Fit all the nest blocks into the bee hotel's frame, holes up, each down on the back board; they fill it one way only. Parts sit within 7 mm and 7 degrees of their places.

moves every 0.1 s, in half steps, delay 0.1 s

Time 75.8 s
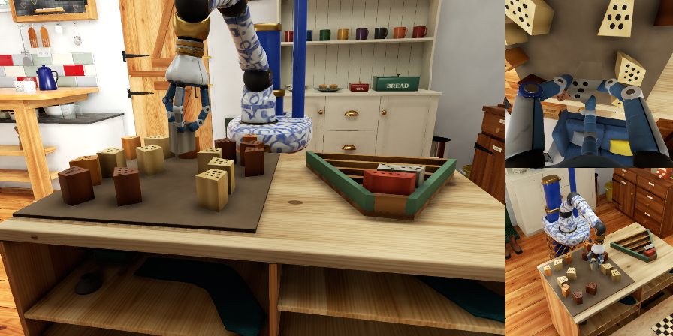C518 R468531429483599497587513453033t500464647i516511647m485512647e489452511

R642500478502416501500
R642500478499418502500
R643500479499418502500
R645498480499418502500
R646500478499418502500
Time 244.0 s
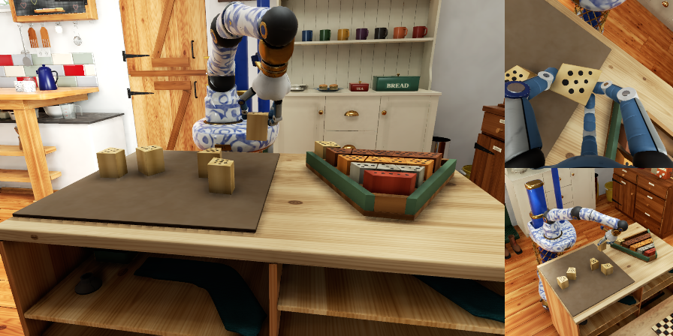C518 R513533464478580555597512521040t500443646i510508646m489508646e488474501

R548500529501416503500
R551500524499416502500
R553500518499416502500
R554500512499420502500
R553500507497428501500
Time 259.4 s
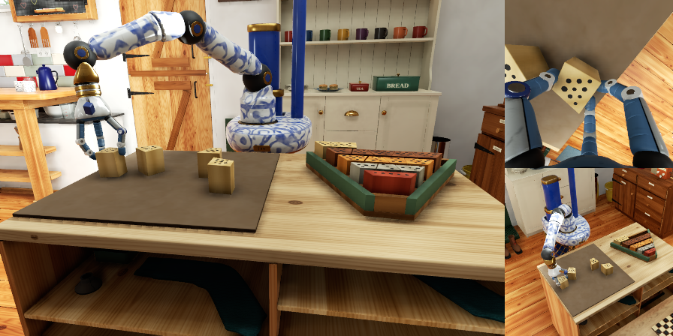C518 R399554458512599488402514512045t500445646i515511646m485511647e453472515

hold
R500478500
R502454501500498500500
R517422502498490499500
R537404503498476499500
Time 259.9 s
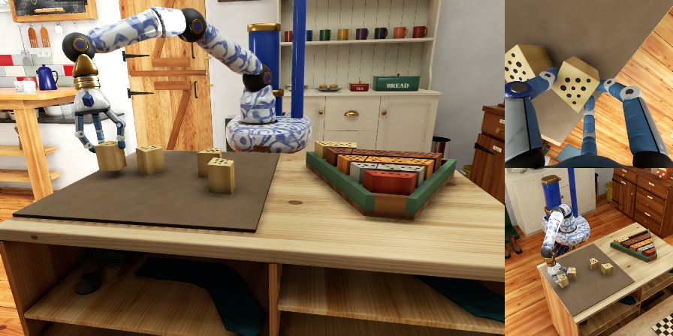C518 R400545458513598488401514509045t500444647i515510647m485510647e454468516

R571418505500450500500
R605450507502428501500
R629476508503412499500
R641492510501402498500
R645498511501396498500
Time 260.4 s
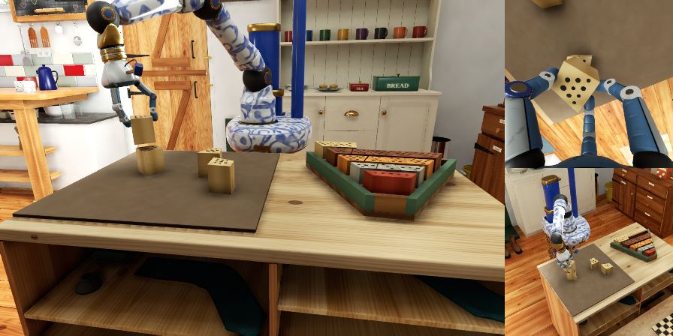C518 R428533460517599498418513445045t500444647i515510647m485510647e469451522

R644498513503396499500
R640500511504396497500
R639500510504396497500
R638500508503396499500
R638500508503396499500
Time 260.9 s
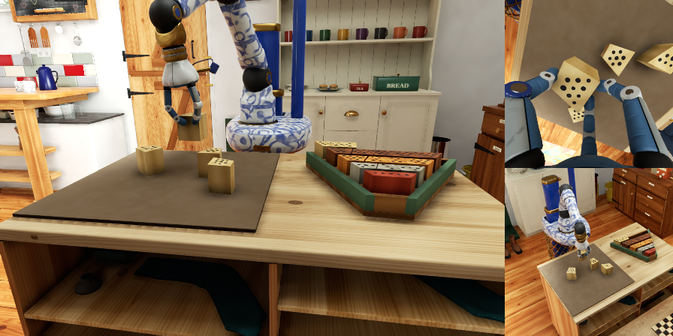C518 R466533464510599514499514401045t500444647i515510647m485510647e484441526

R634500506504396500500
R631498504502398501500
R631500502502398501500
R631500502502400501500
R632500498502400501500
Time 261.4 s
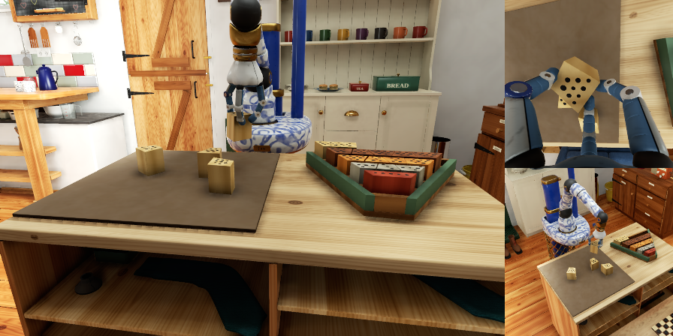C518 R501533464492598517581517444045t500444647i515510647m484510647e497438527

R631498495503400499500
R633498494501400498500
R634500493500400500500
R637500492499398502500
R638500490498398499500
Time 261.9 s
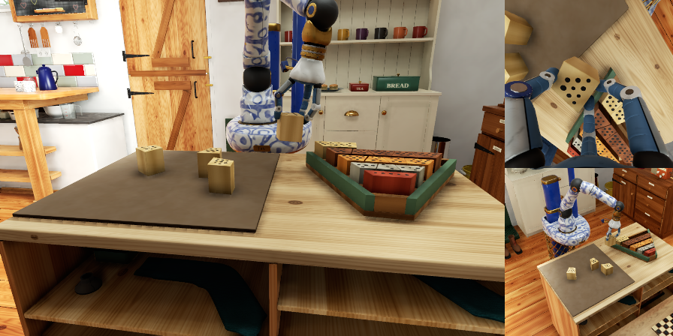C518 R537533462479598504592518535045t500444647i515510647m484510647e508441522

R640500491498400499500
R639500493498402499500
R623500493498414499500
R600498493498430499500
R565500495498454499500
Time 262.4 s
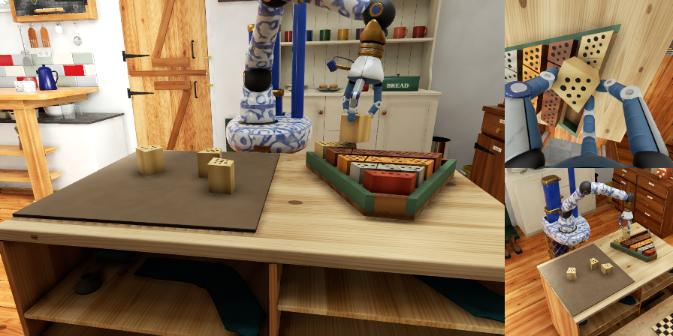C518 R572533459483598487534518592045t500444647i515510647m484510647e520448515

R533508497498476499500
R512524499e499510488
R503538499
R499536497
R497526501
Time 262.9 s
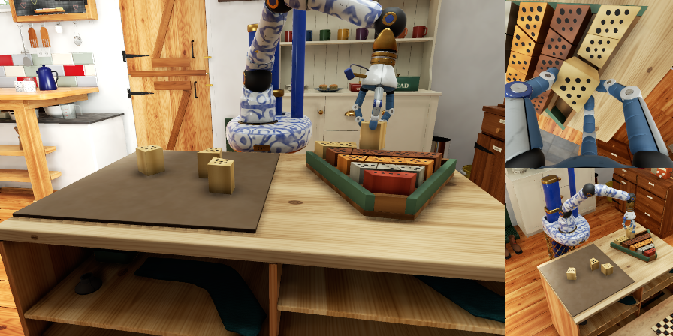C518 R577540459485598485524518595045t500444647i515510647m484510647e522452511

R497516501
R498508499
hold
R500500500
R500500500
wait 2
